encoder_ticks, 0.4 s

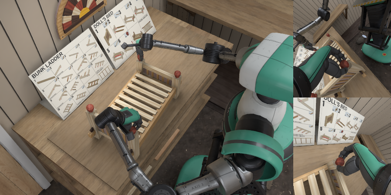R joints 51 29 -36 80 10 -102 76, 591 -308 213, 1 0 -100, 51 -86 0, 25, tips 14 24 124, 24 64 125, 7 64 125, -10 42 57, -22 41 51. L joints 79 48 -73 89 116 -86 -73, 446 144 280, 1 0 -100, 40 92 1, 24, tips 16 -24 124, 24 -63 125, 6 -63 125, -10 -42 56, -22 -42 51. Torso joints 371. Base. Camera 184 659 1320, 21 -54 -82, -93 -36 0
2624,2383,1637,2961,2167,886,2907,25,14,24,124,24,64,125,7,64,125,-10,42,57,-22,41,51,2942,2591,1223,3063,3369,1064,1219,24,16,-24,124,24,-63,125,6,-63,125,-10,-42,56,-22,-42,51,371,0,0,2048

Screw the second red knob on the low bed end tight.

2642,2354,1631,2919,2141,856,2948,10,19,51,116,22,51,121,6,49,119,-11,43,56,-21,41,51,2943,2562,1223,3025,3374,1018,1157,10,17,-51,116,22,-48,120,5,-50,120,-10,-42,57,-21,-42,51,371,0,0,2048
